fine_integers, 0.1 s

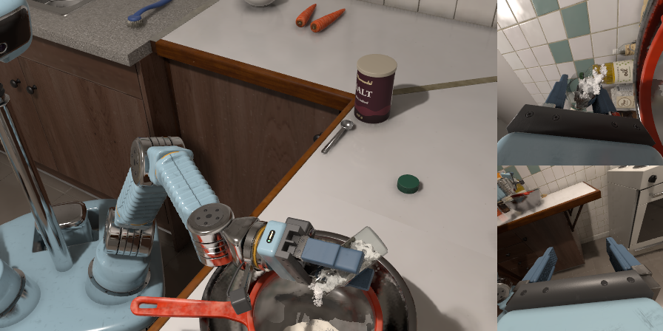R 337 -282 935, 73 64 -26, 64 -76 -10, 94. L 631 549 1110, 65 74 19, -17 38 -91, 46. Camera 1061 350 1681, -76 12 -64, 20 98 -5
33694,-28170,93511,-20610,-6602,-15270,9400,63052,54897,110986,-11815,7321,-2805,4562

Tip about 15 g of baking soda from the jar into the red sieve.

33655,-28027,93569,-20604,-6618,-15284,9400,62497,57274,110992,-11810,7327,-2814,3600
